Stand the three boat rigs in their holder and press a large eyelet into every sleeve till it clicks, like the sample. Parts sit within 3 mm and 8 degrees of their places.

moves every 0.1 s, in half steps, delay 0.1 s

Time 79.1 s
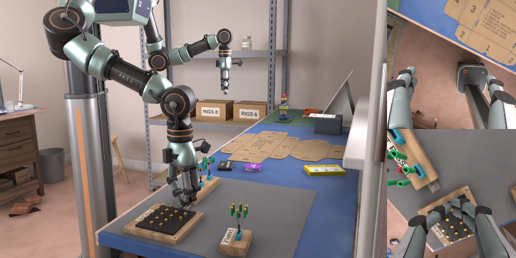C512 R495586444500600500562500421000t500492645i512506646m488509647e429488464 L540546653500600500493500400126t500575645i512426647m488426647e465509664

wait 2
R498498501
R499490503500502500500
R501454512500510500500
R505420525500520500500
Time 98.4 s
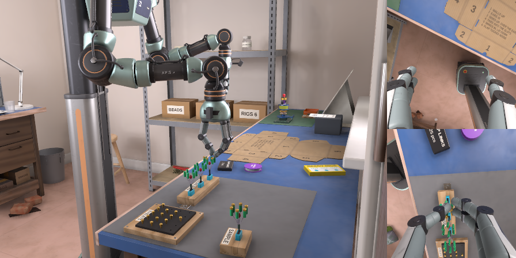C512 R518572493499600500589501454000t500491645i512507646m488508647e439510496 L540546653500600500493500400126t500575645i512426647m488426647e465509664

Rt500497500i500503500m500503500
Ri500502500
hold
Rt500499500i500501501
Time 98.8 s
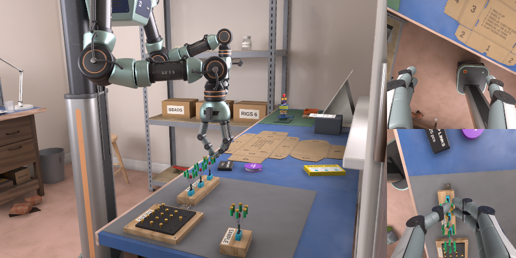C512 R518572493499600500589501454005t500488645i512509646m488511647e439510496 L540546653500600500493500400126t500575645i512426647m488426647e465509664

Rt500499500i500502501m500501500
R498496501
R498490501
R490484485500502500500i500501500
R474478450500508500500
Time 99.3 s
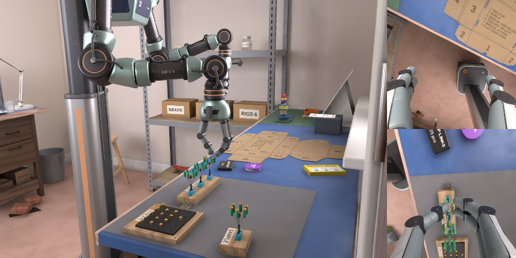C512 R518571493499600500589501454007t500487645i512511646m488512647e439510496 L540546653500600500493500400126t500575645i512426647m488426647e465509664

R457480418500512500500
R447488400500514500500
R444496400502516499500
R447498400502518499500
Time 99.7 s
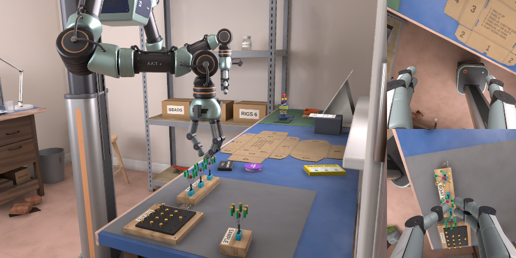C512 R507568473500600500584501445008t500487645i512512646m488512647e429495472 L540546653500600500493500400126t500575645i512426647m488426647e465509664

R446496399500518500500
R446496399500516500500
R451512403500516500500
R462544412499518498500
